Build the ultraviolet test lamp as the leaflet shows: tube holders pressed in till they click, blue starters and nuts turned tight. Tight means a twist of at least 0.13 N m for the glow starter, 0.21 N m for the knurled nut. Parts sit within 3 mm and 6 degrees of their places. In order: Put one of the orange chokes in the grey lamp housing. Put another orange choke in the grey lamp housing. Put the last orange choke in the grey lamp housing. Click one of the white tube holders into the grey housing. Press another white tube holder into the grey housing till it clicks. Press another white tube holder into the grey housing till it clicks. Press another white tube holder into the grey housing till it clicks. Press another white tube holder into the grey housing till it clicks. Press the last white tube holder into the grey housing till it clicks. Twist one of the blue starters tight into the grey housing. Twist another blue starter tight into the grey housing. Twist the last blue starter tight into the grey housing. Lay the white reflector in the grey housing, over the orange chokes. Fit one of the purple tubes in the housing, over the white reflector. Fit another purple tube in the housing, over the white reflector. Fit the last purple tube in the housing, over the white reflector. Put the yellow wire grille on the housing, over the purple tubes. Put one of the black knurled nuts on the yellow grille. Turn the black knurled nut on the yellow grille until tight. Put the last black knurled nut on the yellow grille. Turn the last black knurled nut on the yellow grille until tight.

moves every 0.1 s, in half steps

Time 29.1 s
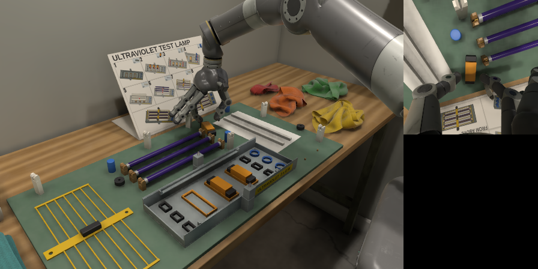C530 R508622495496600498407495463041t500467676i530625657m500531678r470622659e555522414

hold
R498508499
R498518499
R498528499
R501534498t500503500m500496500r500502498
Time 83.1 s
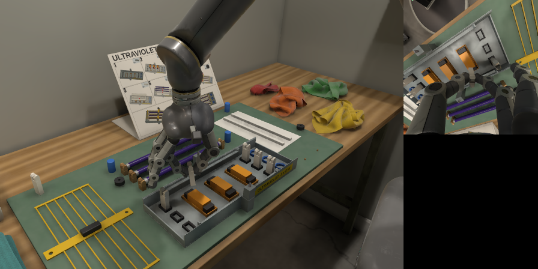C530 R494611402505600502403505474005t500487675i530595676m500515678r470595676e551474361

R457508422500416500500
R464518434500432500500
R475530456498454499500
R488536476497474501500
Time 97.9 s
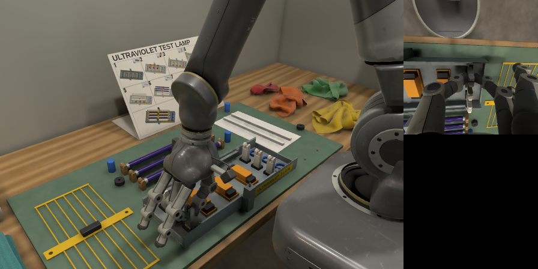C530 R495623381492599493427489432005t500485675i530599675m500513677r470599675e543466370

R502518501
R503518499
R501516498
R500512500
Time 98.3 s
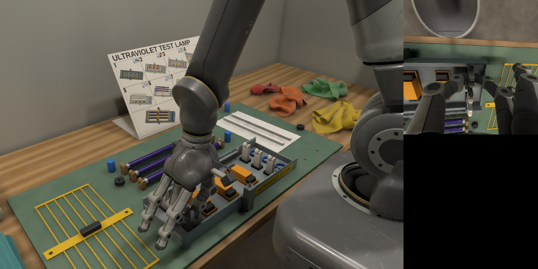C530 R495625381492599493427489432005t500485674i530599675m500513677r470599675e541467371

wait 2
R500506500
R500502500
R500498500
R502496501
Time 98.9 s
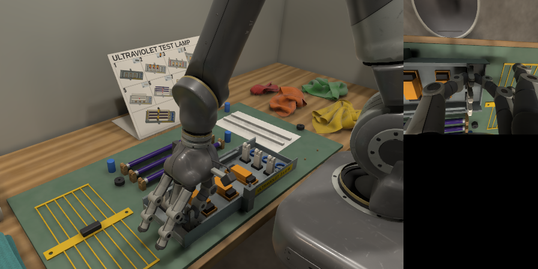C530 R495624381492599493427489432005t500485675i530599675m500513677r470599675e541467371

R502496501
hold
R500496500
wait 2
R500500500
R500502500t500520490m500467482
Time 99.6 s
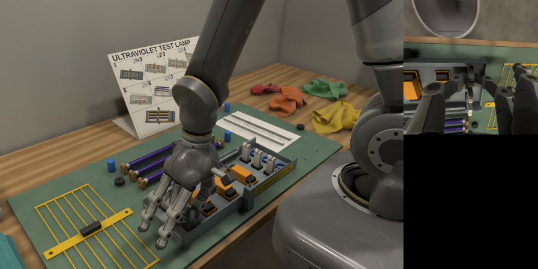C530 R495624381492599493427489432005t500485675i530599675m500513677r470599675e541467371

Rt500507497m500488495
Rt500499500m500501500
Rt500498500m500502500
Rt500497500m500503500
Rt500497500
hold
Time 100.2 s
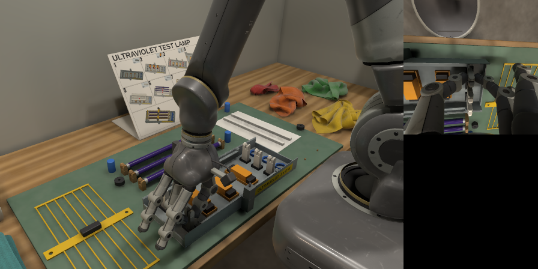C530 R495624381492599493427489432013t500481675i530599675m500517678r470599675e541467371

Ri500505497m500502500r500505497
Rt500499500i500514491m500502500r500514491
Rt500498501i500515491m500502501r500515491
R502498501i500515490r500515490
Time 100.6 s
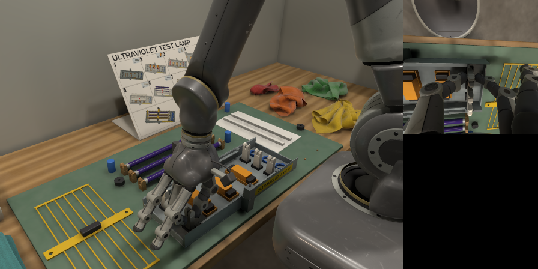C530 R495624381492599493427489432016t500479675i530613666m500519678r470613667e541467371

R502488501i500512490m500501500r500512490
R500474500m500501500r500508493
R501454503t500499500i500505496
R503440510500502500500t500496500i500508493m500504500r500503497
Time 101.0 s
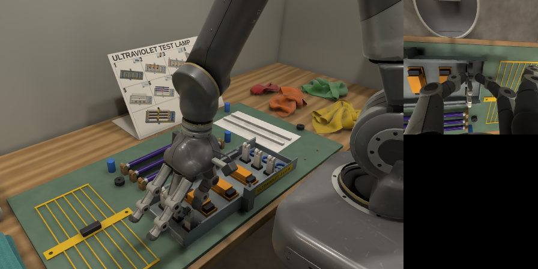C530 R495619381492599493427489432018t500478676i530618663m500520678r470619662e547464368

R509440529500506500500t500492500m500508500
R515452552501510498500i500504496r500506494
R523472583501516498500
R530490606501522498500
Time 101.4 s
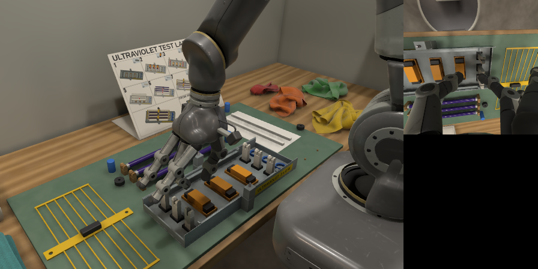C530 R499608392491599494422490438032t500471676i530625657m500527678r470618663e556461364

R535498617501524498500
R535500621501526496500
R538500620501526496500
R536500619503524499500
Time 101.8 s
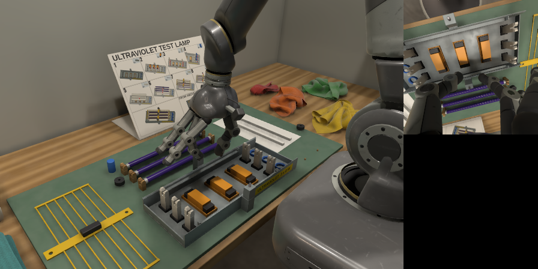C530 R507608419492600495411491455034t500471676i530625657m500528678r470619662e554464374

R536500619503524499500
R535500621503526497500
R535502621503526497500
R536500619501524496500
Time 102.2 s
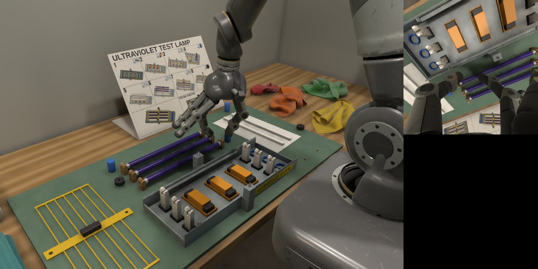C530 R514608446493600497404492473034t500471676i530625657m500528678r470619662e551468386

R537500617501524498500
R535502615503524499500
R530512600503520499500e483534553
R523524578503516499500
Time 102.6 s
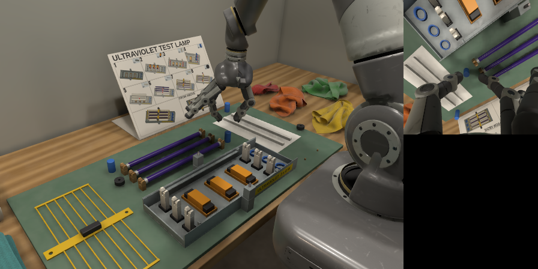C530 R523610473494600498401494491034t500471676i530625657m500528678r470619662e548476400

R512536549503510499500
R506542524503506499500
R502536507
R500524500502500501500
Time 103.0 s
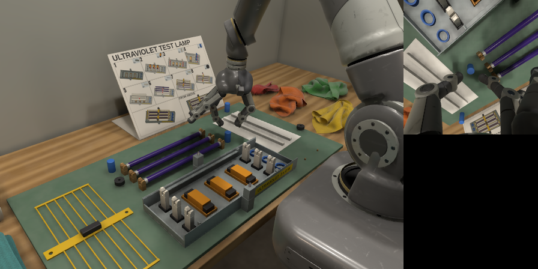C530 R524617478495600499400495495034t500471676i530625657m500528678r470619662e545482407

R500510500
hold
hold
hold
hold
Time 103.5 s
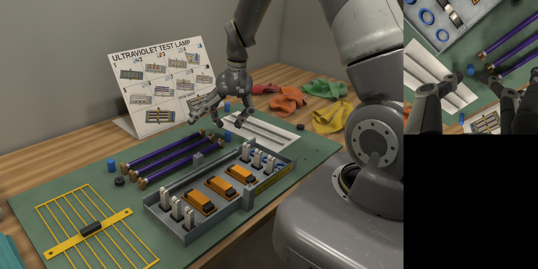C530 R524618478494600500400494495034t500471676i530625657m500528678r470619662e545482408

R498508499
R496518499
R498528499
R500534500t500504500m500496500
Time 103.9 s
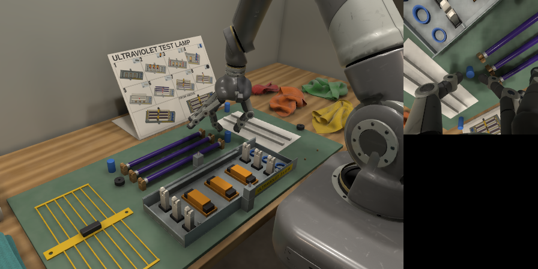C530 R524622478495600500400495495034t500471676i530625657m500528678r470619662e544484410

R500526500t500505500m500495500
R498516499t500505500m500495500
Rt500505500m500495500
Rt500505500m500495500
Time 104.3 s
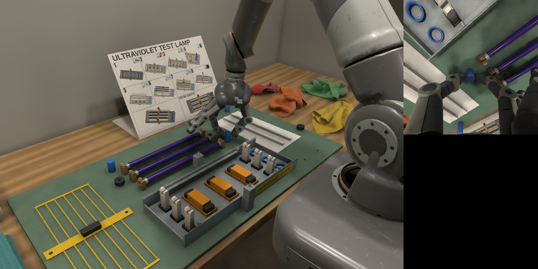C530 R524626478495600500400495495022t500476676i530625657m500521678r470619662e544486412

Rt500505500m500495500
R500500500t500505500m500495500
Rt500506498i500498502m500489496r500505496
Rt500516493i500494505m500473487r500502498
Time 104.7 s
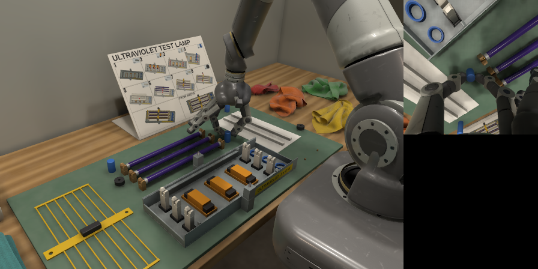C530 R524626478494600500400494495016t500479676i530624657m500519678r470620661e544486412

Rt500526486i500493506m500459476r500497502
R500498500t500528486i500492506m500458475r500493505
R500494500t500528486i500492506m500457475r500494505
R500486500i500492506r500497502
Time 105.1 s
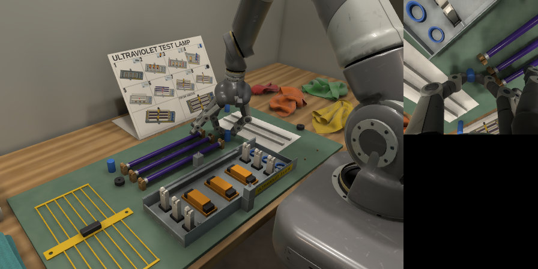C530 R524625478494600500400494495014t500481675i530614665m500518678r470610669e544485411

R503474499i500492505r500499500
R506456494i500492505r500499501
R514444484i500492505r500495503
R534450465500502500500i500492505r500494503
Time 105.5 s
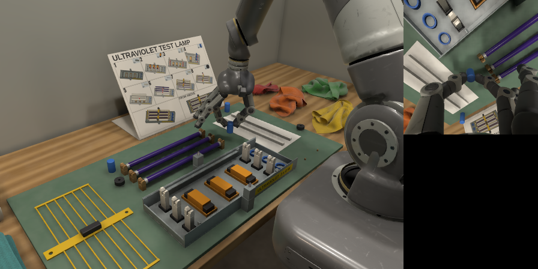C530 R526615475494600500400494495014t500481675i530605671m500518678r470606671e547480406

R554466445500506500500i500492504r500497502
R571482426498508499500i500493504r500496502
R582496415498508499500i500494503r500496502
R578508418498506499500r500498501
